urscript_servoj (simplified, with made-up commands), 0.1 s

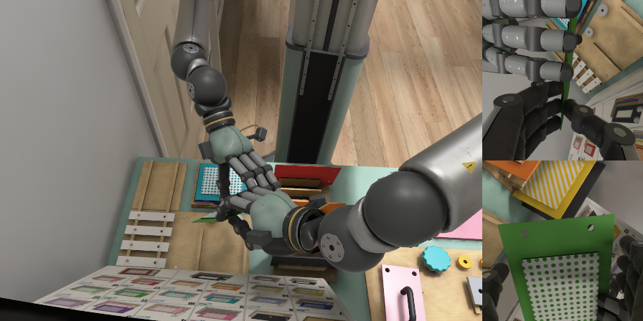R joints -19 18 -11 117 -29 -31 -7, 476 -86 181, 67 51 -54, 15 62 77, 121, tips 0 -70 145, 23 69 147, 0 68 147, -23 69 147. L joints 73 16 -94 65 -51 32 6, 540 -89 241, -27 -70 -66, 63 39 -68, 0, tips 0 8 144, 23 -6 146, 0 -6 146, -23 -6 146. Torso joints 914. Base. Camera 793 0 783, -55 -17 -82, -26 96 -2
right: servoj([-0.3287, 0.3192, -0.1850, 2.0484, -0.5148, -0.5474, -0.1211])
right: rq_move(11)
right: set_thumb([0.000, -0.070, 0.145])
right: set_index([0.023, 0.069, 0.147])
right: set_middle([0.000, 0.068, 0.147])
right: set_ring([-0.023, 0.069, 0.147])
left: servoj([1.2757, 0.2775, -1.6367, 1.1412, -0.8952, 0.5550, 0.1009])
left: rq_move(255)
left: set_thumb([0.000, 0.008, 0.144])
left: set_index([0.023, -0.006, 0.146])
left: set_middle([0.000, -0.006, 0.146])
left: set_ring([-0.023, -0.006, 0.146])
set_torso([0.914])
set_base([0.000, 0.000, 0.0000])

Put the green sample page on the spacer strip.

right: servoj([-0.3313, 0.3187, -0.1860, 2.0505, -0.5125, -0.5479, -0.1240])
right: rq_move(42)
right: set_thumb([0.000, -0.060, 0.145])
right: set_index([0.023, 0.058, 0.147])
right: set_middle([0.000, 0.061, 0.147])
right: set_ring([-0.023, 0.058, 0.147])
left: servoj([1.2756, 0.2797, -1.6352, 1.1472, -0.8952, 0.5514, 0.1030])
left: set_thumb([0.000, -0.007, 0.136])
left: set_index([0.023, 0.002, 0.142])
left: set_middle([0.000, 0.004, 0.142])
left: set_ring([-0.023, 0.001, 0.143])
